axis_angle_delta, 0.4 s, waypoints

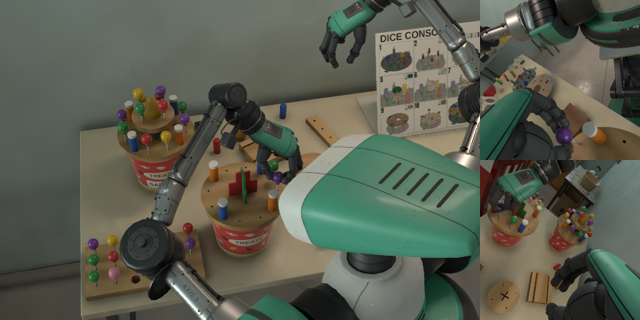R 479 -370 357, -1 0 -100, 49 87 -1, 22, tips 15 28 125, 24 65 126, 7 65 126, -10 40 66, -22 40 59. L 398 -95 232, -5 1 -100, 78 63 -4, 18, tips 15 -29 124, 24 -62 125, 6 -62 126, -10 -43 56, -22 -42 51. Base. Camera -137 486 1126, 51 -45 -73, -66 -75 0

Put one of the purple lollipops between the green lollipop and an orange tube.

right position: 0.0 0.0 0.0; thumb: 0.0 0.0 0.0; middle: 0.0 0.0 0.0; little: 0.1 0.0 0.0
left position: -0.1 -0.3 -1.0; rotation: 0.91 0.36 -0.21 0.2; gripper: 0.2; thumb: 0.0 -0.7 -0.2; index: -0.1 0.4 -0.1; middle: 0.0 0.4 -0.2; ring: 0.0 0.0 0.1; little: 0.0 0.0 0.0
